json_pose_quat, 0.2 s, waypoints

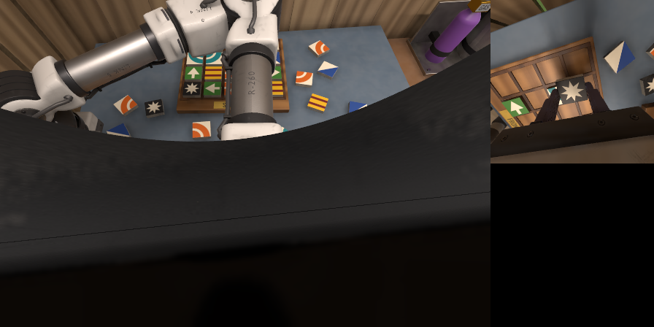R 488 289 75, 2 0 -100, 100 -7 2, 49. Base. Head -6 66. Camera 229 -6 577, 40 -4 -91, -10 -99 0
{"arm": {"position": [0.488, 0.289, 0.075], "rotation": [0.005, 0.732, 0.681, 0.006], "gripper": 0.049}, "base": [0.000, 0.000, 0.000], "head": [-0.104, 1.153]}

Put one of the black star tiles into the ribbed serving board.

{"arm": {"position": [0.429, 0.305, 0.075], "rotation": [0.001, 0.727, 0.687, 0.003], "gripper": 0.040}, "head": [-0.102, 1.152]}
